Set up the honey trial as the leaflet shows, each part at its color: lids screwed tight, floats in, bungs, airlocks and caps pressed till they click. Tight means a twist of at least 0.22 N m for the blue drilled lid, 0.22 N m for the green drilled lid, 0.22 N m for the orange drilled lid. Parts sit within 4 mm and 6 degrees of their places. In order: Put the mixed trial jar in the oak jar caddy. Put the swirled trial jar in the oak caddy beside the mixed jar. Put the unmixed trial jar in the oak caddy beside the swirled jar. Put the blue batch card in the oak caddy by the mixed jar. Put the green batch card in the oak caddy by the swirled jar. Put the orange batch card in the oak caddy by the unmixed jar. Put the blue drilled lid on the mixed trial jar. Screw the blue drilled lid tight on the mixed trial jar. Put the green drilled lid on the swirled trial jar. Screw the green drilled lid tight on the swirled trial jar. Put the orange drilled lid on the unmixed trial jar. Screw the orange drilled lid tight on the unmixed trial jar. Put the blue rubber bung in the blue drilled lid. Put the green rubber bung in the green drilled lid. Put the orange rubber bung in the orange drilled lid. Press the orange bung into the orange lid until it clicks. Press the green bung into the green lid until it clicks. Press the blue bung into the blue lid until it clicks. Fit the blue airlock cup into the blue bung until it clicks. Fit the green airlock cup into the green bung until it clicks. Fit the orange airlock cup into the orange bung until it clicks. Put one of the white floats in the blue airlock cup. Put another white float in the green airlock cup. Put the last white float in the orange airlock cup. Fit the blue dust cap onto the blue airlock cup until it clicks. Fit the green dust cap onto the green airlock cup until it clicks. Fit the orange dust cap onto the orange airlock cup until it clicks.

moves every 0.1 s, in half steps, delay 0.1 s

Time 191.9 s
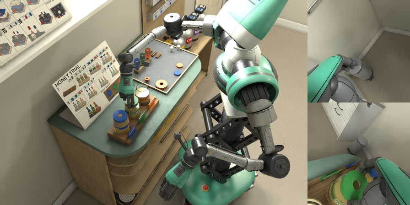C548 R468784510500600501489501401064t515508624i524588625m507587625r490540560l479539554e524721595 L516777390500600500579500561096t515512623i521394624m504394625r488393622l472396602e615760402

R499500498498576501500
R499500498499574498500e504478510
R499502498499576498500i498485499r499501498l500501499
R499502498500578500500
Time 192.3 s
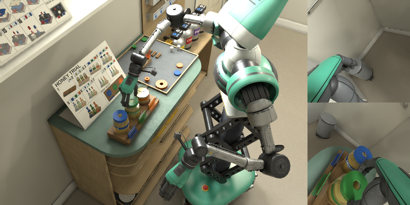C548 R468784510501600500436501423064t515507624i524587625m507586625r491541557l479539553e525716599 L516777390500600500579500561096t515512623i521394624m504394625r488393622l472396602e615760402

R499500498500582500500
R496500498500592500500t504532495r500501499l500501499
R496502498501586502500
R496506498501564502500
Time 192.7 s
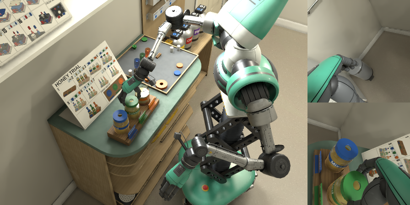C548 R468784510501600500403501476064t514507624i524586625m507586625r490542556l478541551e523719593 L516777390500600500579500561096t515512623i521394624m504394625r488393622l472396602e615760402

R497510500501548502500e485508465
R497514500500542500500e487506467
R497518500502540499500
R497522500502540499500
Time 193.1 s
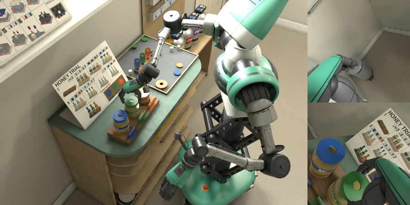C548 R468785510500600499401500511064t513506624i524586625m506585625r490543556l478541551e520720586 L516777390500600500579500561096t515512623i521394624m504394625r488393622l472396602e615760402

R497522500502544499500t507533495m499487498l500501500
R497522500502548499500t505533495
R497522500503550497500
R497522500503552497500e492516448
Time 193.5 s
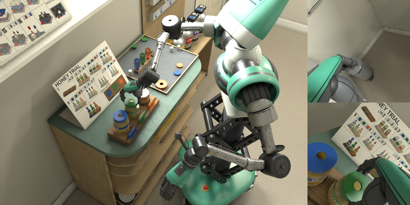C548 R468785509499600499409499542064t510506624i523585625m506585624r490543556l478542551e518723578 L516777390500600500579500561096t515512623i521394624m504394625r488393622l472396602e615760402

R498520501503552497500e493514450
R498520504500552497500e496516453
R498520504500554497500
R500520503502554496500
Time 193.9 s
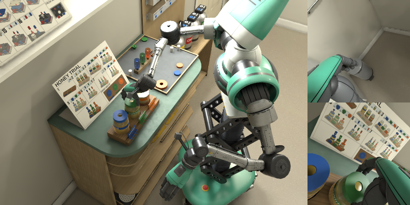C548 R467785509499600499431500572063t505507623i524584625m506585624r490543556l478542551e517725568 L516777390500600500579500561096t515512623i521394624m504394625r488393622l472396602e615760402

R500520503502554496500
R500518503500554497500
R500516503500544497500
Rt512531497m500486498
